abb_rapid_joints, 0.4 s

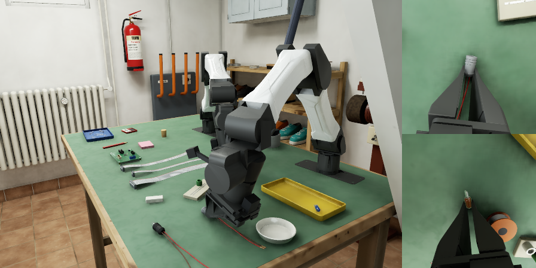R joints 58 47 66 60 81 103, 267 163 14, -7 19 -98, 71 70 9, 9. L joints -11 41 80 59 70 84, 502 285 14, 7 -34 -94, -99 -10 -4, 14. Camera 870 774 372, -56 -78 -27, -81 59 -3
T_ROB_R: MoveAbsJ [58.0,47.1,65.6,59.9,80.9,103.5], vmax, fine, tool0;
T_ROB_R: g_MoveTo 8.5;
T_ROB_L: MoveAbsJ [-11.2,40.7,79.8,59.3,69.5,84.3], vmax, fine, tool0;
T_ROB_L: g_MoveTo 14.5;

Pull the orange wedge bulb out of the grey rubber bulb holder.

T_ROB_R: MoveAbsJ [57.9,46.9,65.9,57.5,81.2,103.6], vmax, fine, tool0;
T_ROB_R: g_MoveTo 29.5;
T_ROB_L: MoveAbsJ [-11.3,40.6,79.9,58.1,69.4,84.6], vmax, fine, tool0;
T_ROB_L: g_MoveTo 38.5;
